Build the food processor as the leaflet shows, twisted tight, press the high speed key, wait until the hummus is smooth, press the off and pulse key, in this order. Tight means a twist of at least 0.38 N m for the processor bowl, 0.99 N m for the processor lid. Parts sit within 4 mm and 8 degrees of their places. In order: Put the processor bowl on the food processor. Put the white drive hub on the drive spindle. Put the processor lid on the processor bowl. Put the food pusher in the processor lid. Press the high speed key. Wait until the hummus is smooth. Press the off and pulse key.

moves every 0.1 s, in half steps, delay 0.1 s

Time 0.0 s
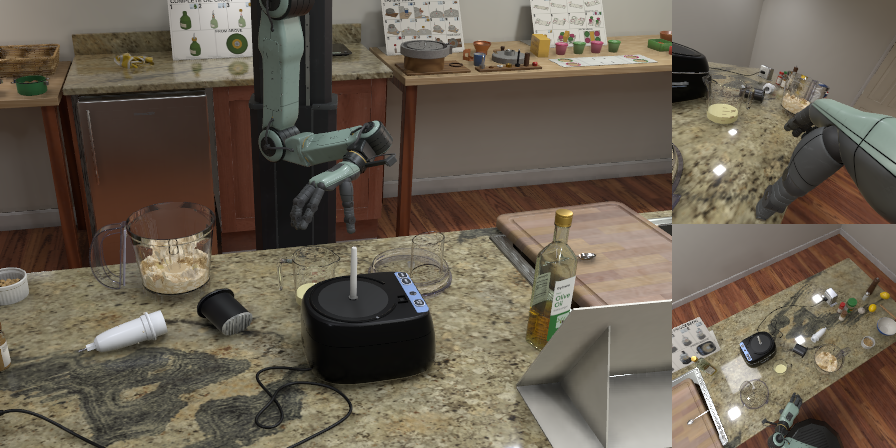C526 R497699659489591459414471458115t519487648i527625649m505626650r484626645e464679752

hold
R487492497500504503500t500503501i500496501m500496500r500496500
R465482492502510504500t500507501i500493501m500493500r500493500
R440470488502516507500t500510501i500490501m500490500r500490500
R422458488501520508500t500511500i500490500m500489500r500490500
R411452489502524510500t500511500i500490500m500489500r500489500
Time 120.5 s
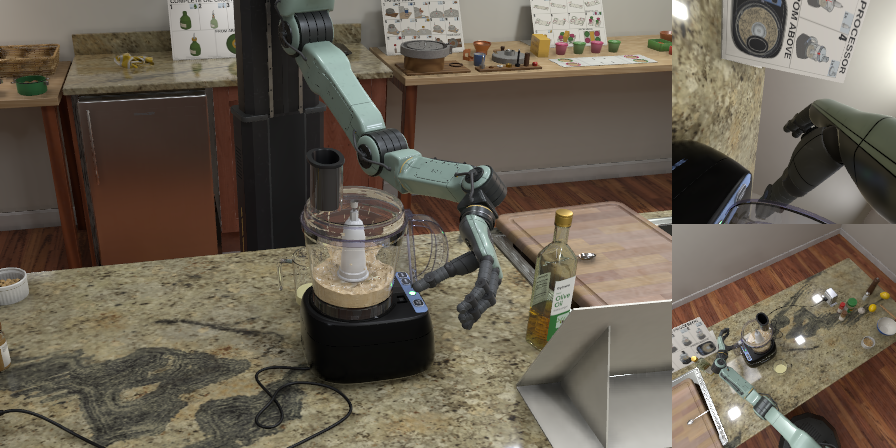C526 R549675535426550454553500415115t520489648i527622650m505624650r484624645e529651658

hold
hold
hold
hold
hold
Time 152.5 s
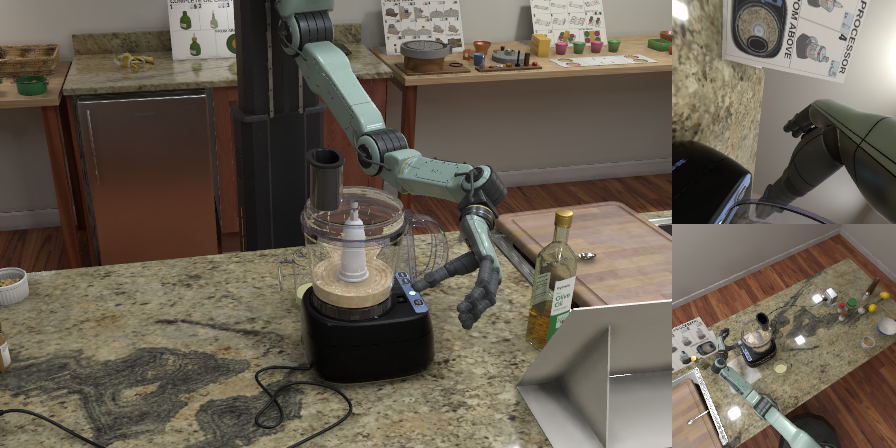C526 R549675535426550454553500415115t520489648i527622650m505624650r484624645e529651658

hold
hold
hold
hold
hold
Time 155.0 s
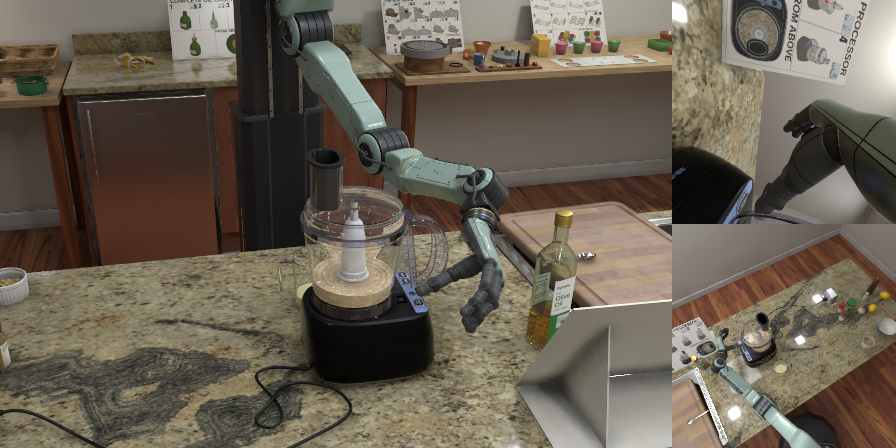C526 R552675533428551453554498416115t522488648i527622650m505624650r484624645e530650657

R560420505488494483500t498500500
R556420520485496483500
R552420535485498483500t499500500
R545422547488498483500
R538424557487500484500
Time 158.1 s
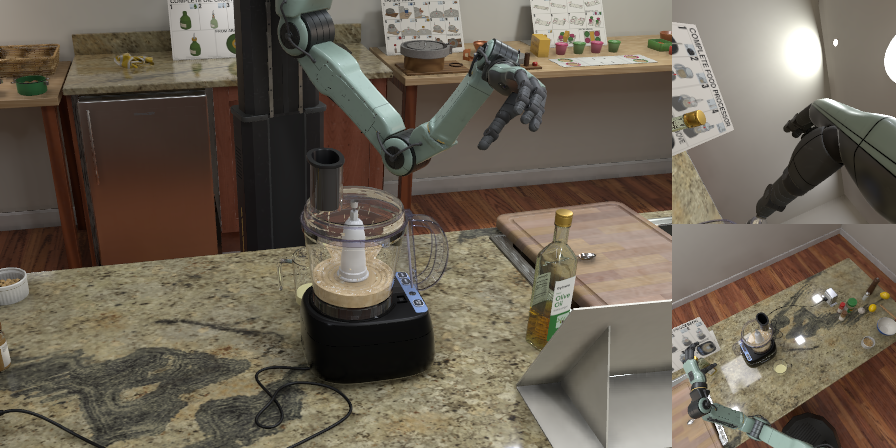C526 R580612580459557429544444430115t520489648i527622650m505624650r484624645e545659678

done
